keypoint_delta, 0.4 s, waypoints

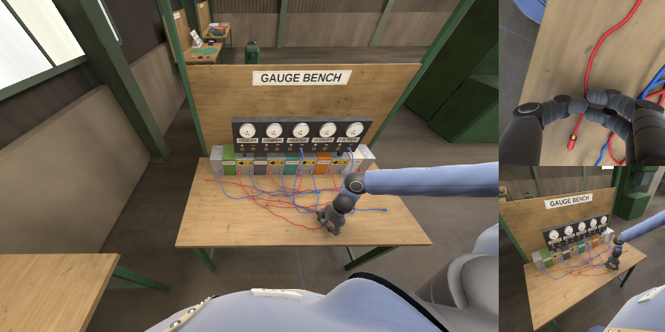R 408 874 371, 5 100 3, -37 -1 93, 0, tips 0 -3 159, 15 15 160, -15 15 159. Base. Camera 883, 0 73 68, 100 1 0

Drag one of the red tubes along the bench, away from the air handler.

R487507479502499502499499501t500506496i500495498m500496498 B500500500
